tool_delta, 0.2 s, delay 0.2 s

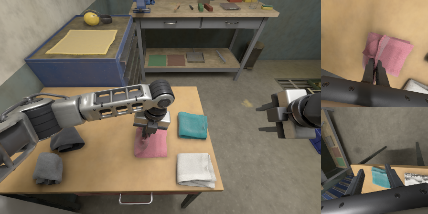R 311 350 258, 0 87 50, 2 50 -87, 50. L -53 464 275, -26 97 0, 97 26 2, 8. Base. Head 0 49. Camera 1347, 0 75 66, 100 0 0

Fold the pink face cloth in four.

R500500500 L501534514518499500498 B500500500 E499501
